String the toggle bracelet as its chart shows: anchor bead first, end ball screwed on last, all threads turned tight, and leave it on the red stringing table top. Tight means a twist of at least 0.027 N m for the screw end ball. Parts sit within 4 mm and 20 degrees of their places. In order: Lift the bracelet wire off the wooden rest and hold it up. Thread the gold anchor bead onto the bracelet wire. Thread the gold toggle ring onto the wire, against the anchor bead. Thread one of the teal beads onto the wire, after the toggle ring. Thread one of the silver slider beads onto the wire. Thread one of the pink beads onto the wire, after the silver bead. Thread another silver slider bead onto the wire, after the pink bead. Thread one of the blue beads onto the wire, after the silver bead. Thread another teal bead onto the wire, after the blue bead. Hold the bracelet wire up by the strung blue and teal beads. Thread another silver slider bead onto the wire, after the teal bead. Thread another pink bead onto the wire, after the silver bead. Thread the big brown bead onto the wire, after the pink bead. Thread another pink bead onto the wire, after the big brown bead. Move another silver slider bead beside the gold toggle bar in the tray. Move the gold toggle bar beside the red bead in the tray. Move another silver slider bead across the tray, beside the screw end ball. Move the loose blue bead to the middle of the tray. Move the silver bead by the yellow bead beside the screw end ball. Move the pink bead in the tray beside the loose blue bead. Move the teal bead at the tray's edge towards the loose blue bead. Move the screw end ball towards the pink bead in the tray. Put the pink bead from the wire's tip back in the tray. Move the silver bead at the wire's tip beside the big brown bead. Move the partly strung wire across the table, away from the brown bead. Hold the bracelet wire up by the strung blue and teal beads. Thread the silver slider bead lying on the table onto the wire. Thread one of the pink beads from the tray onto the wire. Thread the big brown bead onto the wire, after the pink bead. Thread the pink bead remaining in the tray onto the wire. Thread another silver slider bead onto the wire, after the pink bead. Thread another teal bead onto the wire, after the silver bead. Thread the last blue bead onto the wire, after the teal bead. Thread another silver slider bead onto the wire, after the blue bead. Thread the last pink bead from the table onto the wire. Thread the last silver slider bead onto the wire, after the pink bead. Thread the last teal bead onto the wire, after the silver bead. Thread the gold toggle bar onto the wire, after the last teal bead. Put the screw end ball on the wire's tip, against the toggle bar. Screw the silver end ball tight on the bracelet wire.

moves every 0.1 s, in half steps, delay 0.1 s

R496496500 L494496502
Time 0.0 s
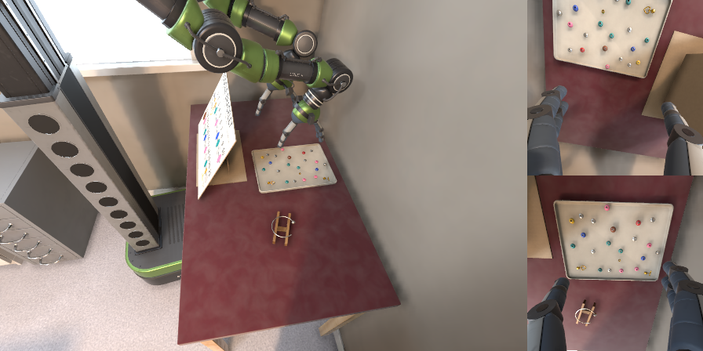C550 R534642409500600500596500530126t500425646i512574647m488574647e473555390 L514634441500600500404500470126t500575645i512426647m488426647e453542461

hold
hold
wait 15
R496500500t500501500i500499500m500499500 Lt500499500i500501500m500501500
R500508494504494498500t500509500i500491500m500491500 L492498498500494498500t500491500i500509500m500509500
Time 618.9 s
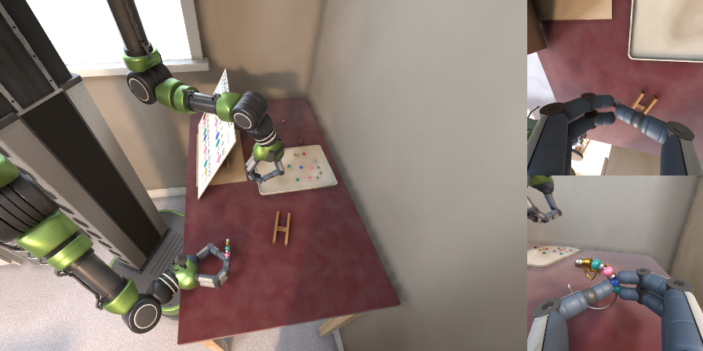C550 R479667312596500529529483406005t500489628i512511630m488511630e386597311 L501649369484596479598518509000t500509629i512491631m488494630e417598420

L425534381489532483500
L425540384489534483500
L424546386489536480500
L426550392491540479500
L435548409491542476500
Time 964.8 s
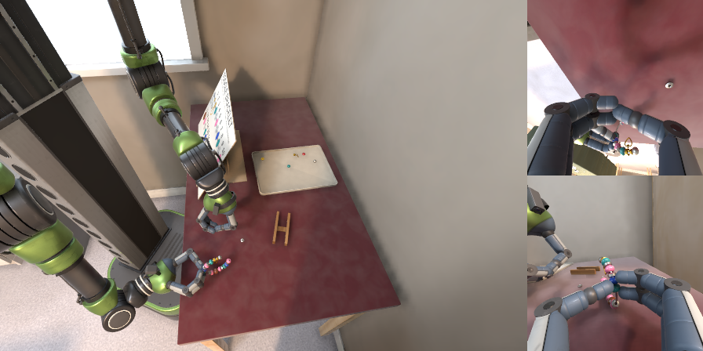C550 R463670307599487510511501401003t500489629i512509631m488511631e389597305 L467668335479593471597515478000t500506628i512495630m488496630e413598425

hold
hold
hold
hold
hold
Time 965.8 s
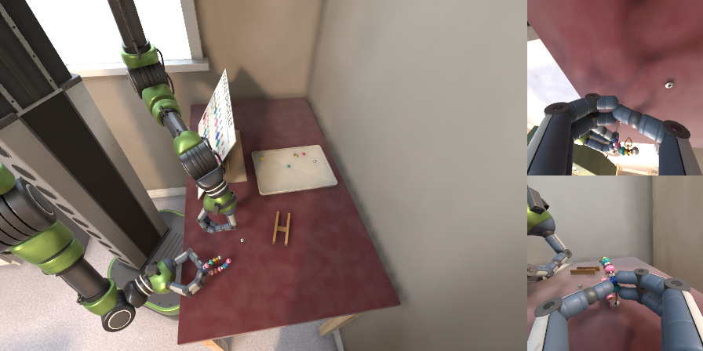C550 R463670307599487510511501401003t500489629i512509631m488511631e389597305 L467668335479593471597515478000t500506628i512495630m488496630e413598425

hold
hold
hold
hold
hold
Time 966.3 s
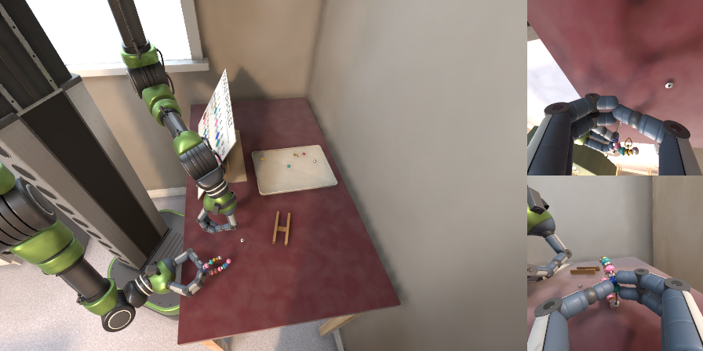C550 R463670307599487510511501401003t500489629i512509631m488511631e389597305 L467668335479593471597515478000t500506628i512495630m488496630e413598425

R498500501
R498502501
R498504501
R500504500500502500500e537490463
R502502499e529492472
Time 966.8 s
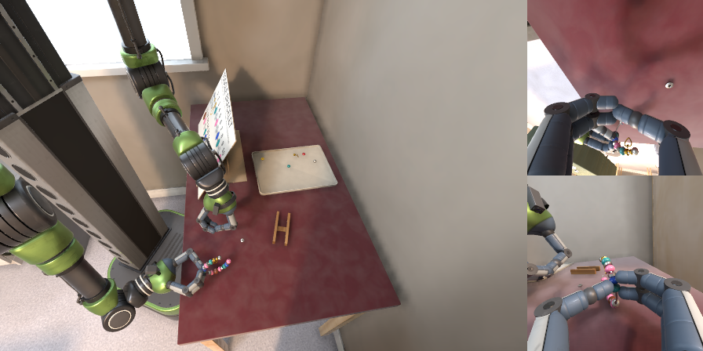C550 R463670307599487510511501401003t500489629i512509631m488511631e390596304 L466668335479593471597515478000t500506628i512495630m488496630e413598425

R500502497500504500500e514496486
R502500496500506500500e500500503
R502500496500508500500e492504509
R503500495500508500500t500502500i500499500m500493495e490504513
R505500493500508500500t500501500i500500501m500494496e490504513
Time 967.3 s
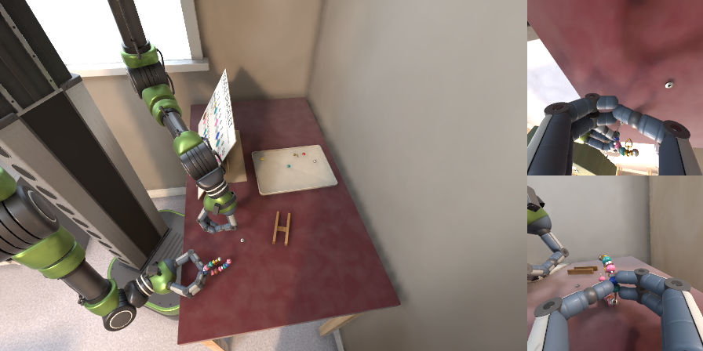C550 R463671306599487507508502400003t500489629i512509631m488511631e393595301 L467668335479593471597515479000t500506628i512495630m488496630e413598425

R505500493498510501500e492506512
R507500492500510500500t500502499e495502509
R507500492500510500500i500500499
R505500493500510500500i500497497
R505500496500508500500
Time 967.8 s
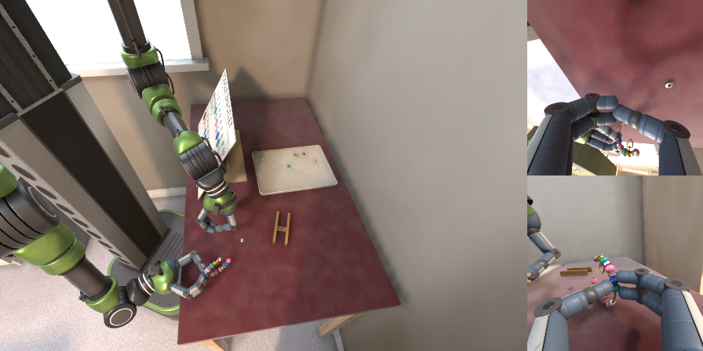C550 R465671304599487501502502400004t500489629i512510632m488511631e392596303 L467668335479593471597515478000t500506628i512495630m488496630e413598425

R503498497500508500500
R504498499i500498499
hold
R502498499
hold
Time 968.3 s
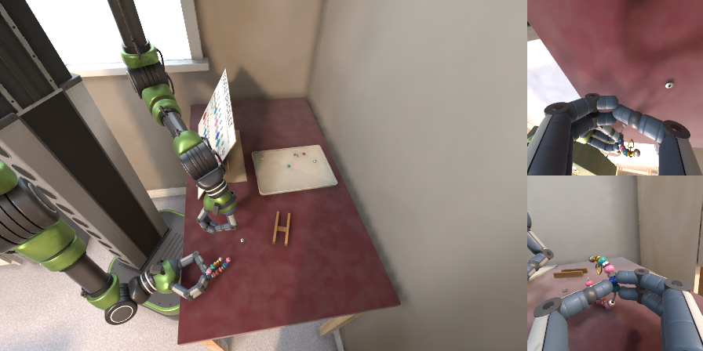C550 R466671303599487497497502400004t500488629i512509631m488510631e390596305 L466668335479593471597515478000t500506628i512495630m488496630e413598425

hold
hold
hold
hold
hold
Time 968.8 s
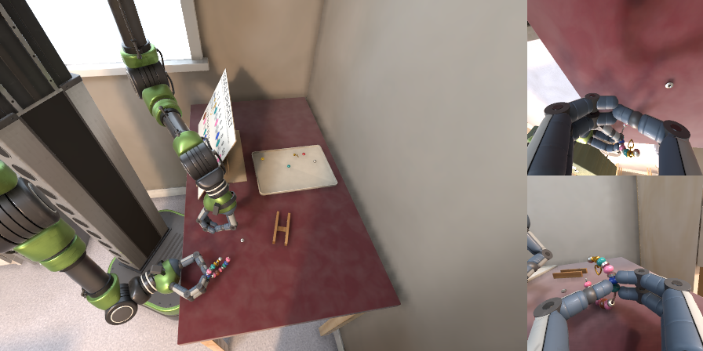C550 R466671303599487497497502400004t500488629i512509631m488510631e390596305 L467668335479593471597515479000t500506628i512495630m488496630e413598425

hold
Rt500504498i500499499m500494495
hold
hold
hold
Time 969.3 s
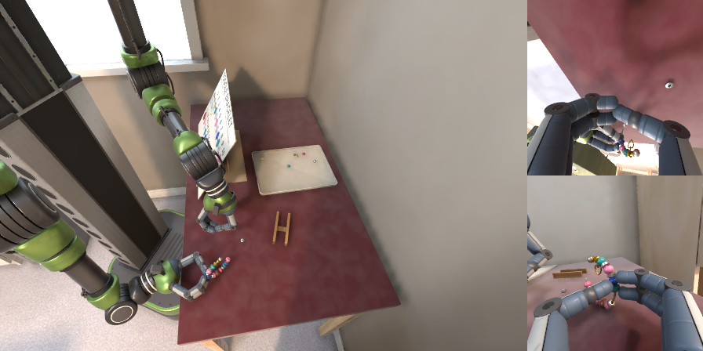C550 R466671303599487497497502400004t500489629i512509630m488511631e390596305 L467668335479593471597515478000t500506628i512495630m488496630e413598425

Ri500499500m500493495
hold
Rt500504498
hold
hold
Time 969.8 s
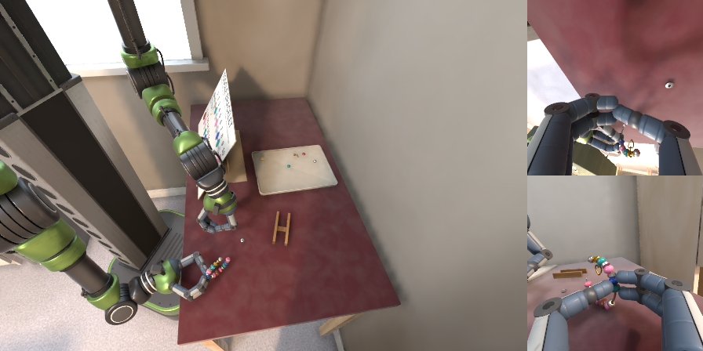C550 R466671303599487497497502400004t500489629i512509631m488511630e390596305 L467668335479593471597515478000t500506628i512495630m488496630e413598425

hold
Ri500498499
Rt500504498m500492495
hold
hold
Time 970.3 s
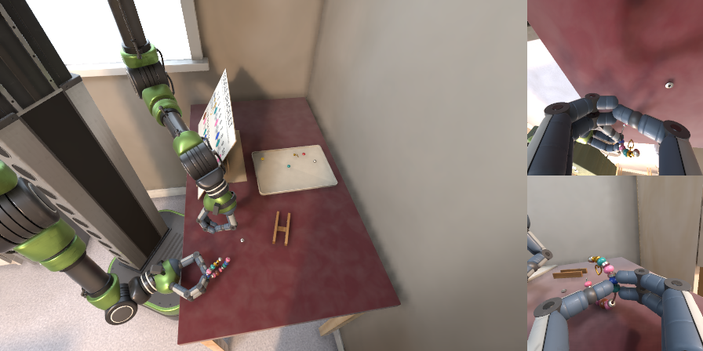C550 R466671303599487497497502400004t500489629i512509631m488511630e390596305 L467668335479593471597515478000t500506628i512495630m488496630e413598425

hold
hold
hold
hold
hold
